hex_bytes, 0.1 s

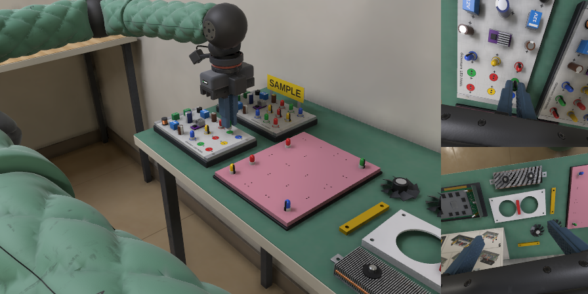R 310 212 420, 0 100 0, -68 0 74, 110. L -2 421 842, 0 100 0, 80 0 60, 8. Base. Camera 459, -3 50 87, 100 5 0

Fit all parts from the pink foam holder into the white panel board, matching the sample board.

80080080080080080000080380582E800800800FF5800800800
